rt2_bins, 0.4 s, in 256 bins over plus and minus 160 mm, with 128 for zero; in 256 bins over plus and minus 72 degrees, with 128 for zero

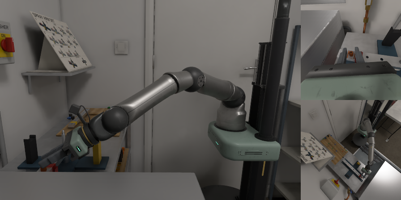R 765 523 99, 85 23 -47, 26 -97 0, 24. Base. Camera 478 1070 403, -1 -97 -23, -100 1 1

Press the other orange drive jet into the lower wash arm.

0 123 99 168 147 142 116 198 128 128 128
